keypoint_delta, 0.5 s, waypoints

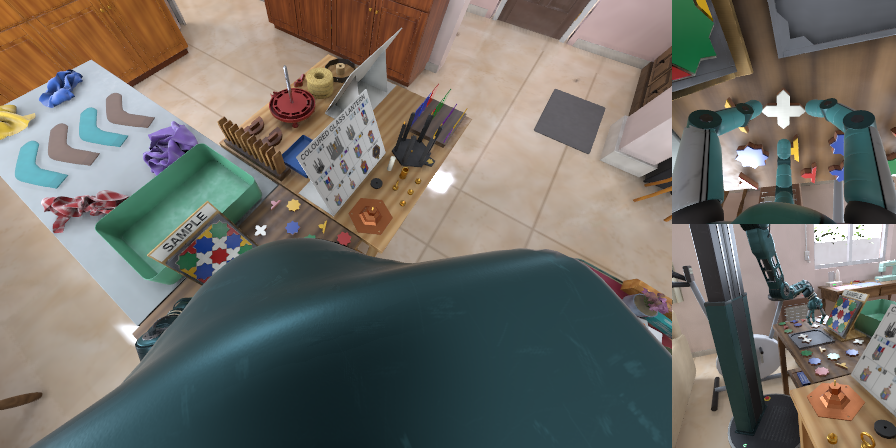R -423 810 22, 0 100 0, 23 0 -97, 59, tips 0 -38 152, 33 19 153, -33 19 152. Base. Camera 850, 0 91 41, 100 0 0

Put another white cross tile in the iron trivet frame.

R500522500502500493498500505t500502500i498499500m502499500 B500500500
